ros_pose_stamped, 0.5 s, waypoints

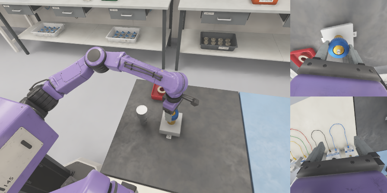R 586 -28 307, 0 0 -100, 0 100 0, 94. L 599 416 100, 0 0 -100, -28 -96 0, 58. Base. Camera 668 -23 756, -26 59 -76, 94 33 -7
right_pose: {position: {x: 0.5861, y: -0.0281, z: 0.3073}, orientation: {x: 0.000, y: 1.000, z: 0.000, w: 0.000}}
right_gripper: {position: 0.0940}
left_pose: {position: {x: 0.5994, y: 0.4162, z: 0.1000}, orientation: {x: -0.990, y: 0.139, z: -0.001, w: 0.001}}
left_gripper: {position: 0.0581}
base: {forward: 0.0000, left: 0.0000, turn_left: 0.000}

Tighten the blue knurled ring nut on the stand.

right_pose: {position: {x: 0.5865, y: -0.0278, z: 0.3069}, orientation: {x: 0.000, y: 1.000, z: 0.000, w: 0.000}}
left_pose: {position: {x: 0.5990, y: 0.4158, z: 0.0993}, orientation: {x: -0.997, y: 0.076, z: 0.000, w: 0.001}}
left_gripper: {position: 0.0721}
